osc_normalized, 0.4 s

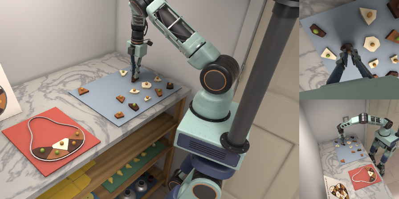R 492 -319 47, 0 0 -100, -96 27 0, 12. Base. Camera -31 780 719, 29 -77 -56, -90 -42 10

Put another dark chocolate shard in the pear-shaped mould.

[0.010, 0.273, 0.243, 0.001, -0.007, 0.358, 1.00, 0.000, 0.000, 0.000]
